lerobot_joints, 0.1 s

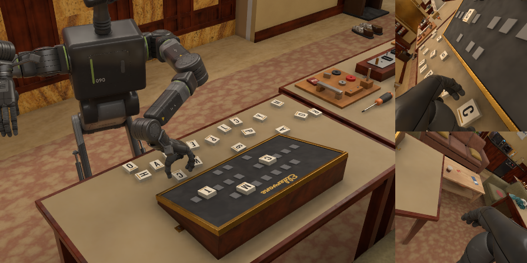R joints 125 88 -82 132 -95 93 -130, 367 -360 216, -1 0 -100, 99 -15 -1, 96, tips 15 -12 123, 21 106 124, 4 106 125, -13 107 122, -28 104 102. L joints 104 4 -110 59 91 -110 154, 563 111 31, -1 0 -100, 22 -98 0, 59, tips 15 -10 124, 24 -84 126, 7 -83 126, -10 -40 66, -21 -39 59. Torso joints 206. Base. Camera 1721 -274 996, -78 30 -55, 36 93 0
{"right_j1.pos": 124.7, "right_j2.pos": 88.4, "right_j3.pos": -81.6, "right_j4.pos": 131.7, "right_j5.pos": -94.5, "right_j6.pos": 93.1, "right_j7.pos": -130.2, "right_grip.pos": 100, "right_thumb_x.pos": 14.9, "right_thumb_y.pos": -12.0, "right_thumb_z.pos": 123.1, "right_index_x.pos": 21.1, "right_index_y.pos": 105.6, "right_index_z.pos": 124.2, "right_middle_x.pos": 3.9, "right_middle_y.pos": 106.3, "right_middle_z.pos": 125.3, "right_ring_x.pos": -12.5, "right_ring_y.pos": 106.7, "right_ring_z.pos": 121.6, "right_little_x.pos": -28.1, "right_little_y.pos": 104.4, "right_little_z.pos": 102.2, "left_j1.pos": 104.1, "left_j2.pos": 4.2, "left_j3.pos": -110.4, "left_j4.pos": 59.4, "left_j5.pos": 90.6, "left_j6.pos": -110.2, "left_j7.pos": 153.6, "left_grip.pos": 62, "left_thumb_x.pos": 15.1, "left_thumb_y.pos": -9.6, "left_thumb_z.pos": 124.5, "left_index_x.pos": 24.1, "left_index_y.pos": -84.1, "left_index_z.pos": 125.6, "left_middle_x.pos": 6.7, "left_middle_y.pos": -83.4, "left_middle_z.pos": 125.6, "left_ring_x.pos": -9.9, "left_ring_y.pos": -40.1, "left_ring_z.pos": 66.1, "left_little_x.pos": -21.1, "left_little_y.pos": -39.4, "left_little_z.pos": 59.0, "t1.pos": 206.2, "forward.pos": 0.0, "left.pos": 0.0, "turn_left.pos": 0.0}

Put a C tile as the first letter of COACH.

{"right_j1.pos": 124.7, "right_j2.pos": 88.4, "right_j3.pos": -81.6, "right_j4.pos": 131.7, "right_j5.pos": -94.5, "right_j6.pos": 93.2, "right_j7.pos": -130.2, "right_grip.pos": 100, "right_thumb_x.pos": 14.9, "right_thumb_y.pos": -12.0, "right_thumb_z.pos": 123.1, "right_index_x.pos": 21.1, "right_index_y.pos": 105.6, "right_index_z.pos": 124.2, "right_middle_x.pos": 3.9, "right_middle_y.pos": 106.3, "right_middle_z.pos": 125.3, "right_ring_x.pos": -12.6, "right_ring_y.pos": 106.7, "right_ring_z.pos": 121.6, "right_little_x.pos": -28.2, "right_little_y.pos": 104.3, "right_little_z.pos": 102.2, "left_j1.pos": 103.8, "left_j2.pos": 3.8, "left_j3.pos": -112.1, "left_j4.pos": 59.2, "left_j5.pos": 91.4, "left_j6.pos": -108.5, "left_j7.pos": 153.9, "left_grip.pos": 53, "left_thumb_x.pos": 15.1, "left_thumb_y.pos": -13.5, "left_thumb_z.pos": 124.5, "left_index_x.pos": 24.1, "left_index_y.pos": -79.1, "left_index_z.pos": 125.6, "left_middle_x.pos": 6.7, "left_middle_y.pos": -78.4, "left_middle_z.pos": 125.6, "left_ring_x.pos": -9.9, "left_ring_y.pos": -40.1, "left_ring_z.pos": 66.1, "left_little_x.pos": -21.6, "left_little_y.pos": -39.4, "left_little_z.pos": 58.3, "t1.pos": 206.0, "forward.pos": 0.2, "left.pos": 0.0, "turn_left.pos": 0.0}
